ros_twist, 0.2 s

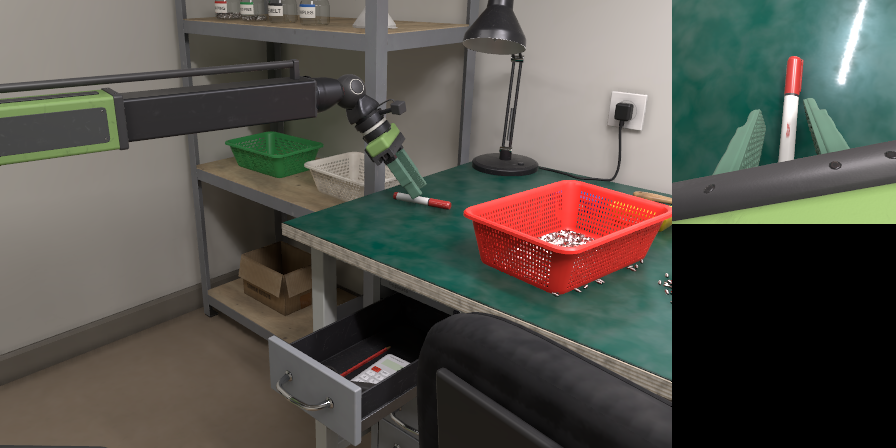R 509 -889 292, -9 -58 -81, -96 27 -9, 44. Camera -849 -755 730, 93 3 -36, 3 -100 -1

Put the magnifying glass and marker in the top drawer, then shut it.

twist: {linear: {x: 0.000, y: 0.001, z: -0.042}, angular: {x: 0.29, y: -0.07, z: 0.02}}
gripper: {position: 0.041}
